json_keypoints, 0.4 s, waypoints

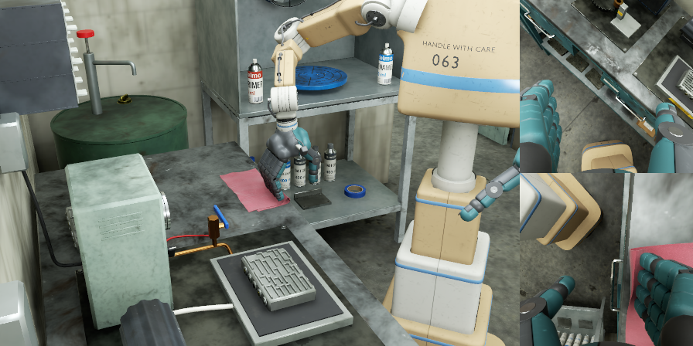R 180 -444 40, -7 7 -99, 71 -70 -10, 103, tips 0 -66 180, 43 63 183, 14 63 183, -14 63 183, -43 63 183. L 595 176 248, 53 -21 -82, -6 -98 21, 156, tips 0 97 180, 43 -93 183, 14 -93 183, -14 -93 183, -43 -93 183. Camera 1656 127 837, -82 -38 -44, -41 91 -2
{"right": {"points": [189.0, -452.9, 159.1, 136.8, -401.2, 46.2, 223.2, -487.1, 33.3], "thumb": [0.0, -65.8, 180.5], "index": [42.7, 62.6, 183.4], "middle": [14.2, 62.6, 183.4], "ring": [-14.2, 62.6, 183.4], "little": [-42.7, 62.5, 183.4]}, "left": {"points": [531.0, 200.7, 346.5, 589.6, 89.7, 266.3, 600.1, 261.9, 229.7], "thumb": [0.0, 96.6, 180.2], "index": [42.7, -93.4, 183.4], "middle": [14.2, -93.4, 183.4], "ring": [-14.2, -93.4, 183.4], "little": [-42.7, -93.4, 183.4]}}

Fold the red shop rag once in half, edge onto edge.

{"right": {"points": [192.4, -460.9, 178.9, 147.6, -401.9, 66.1, 221.7, -499.9, 53.0], "thumb": [0.0, -66.4, 180.4], "index": [42.7, 62.2, 183.4], "middle": [14.2, 63.5, 183.4], "ring": [-14.2, 63.7, 183.6], "little": [-42.7, 62.1, 183.5]}, "left": {"points": [530.6, 200.8, 346.6, 589.2, 89.8, 266.4, 599.8, 262.0, 229.8]}}
